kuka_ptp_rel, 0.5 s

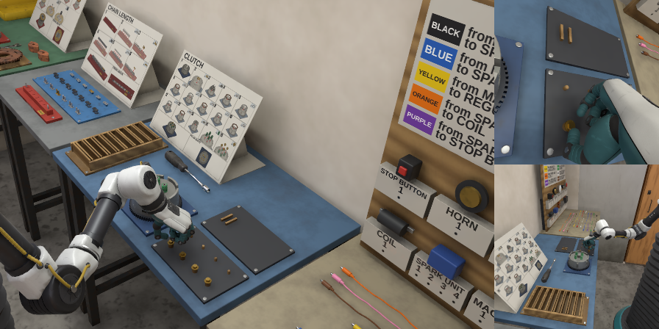R joints 4 25 101 -1 -92 65, 405 -429 890, -6 13 -99, 43 -89 -14, 9, tips 18 30 106, 18 64 107, 6 43 75, -10 40 66, -21 39 59. Torso joints 432. Base. Camera -544 -845 1852, 80 20 -57, 28 -96 7

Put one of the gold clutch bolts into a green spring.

PTP_REL {A1 -0.33, A2 -0.44, A3 -0.84, A4 -0.45, A5 1.14, A6 0.09}
GRIP(4.7)
SET_thumb({thumb_x -0.2, thumb_y 0.9, thumb_z 0.1})
SET_index({index_x 0.1, index_y -3.2, index_z -0.1})
SET_middle({middle_x 0.1, middle_y 0.8, middle_z -1.2})
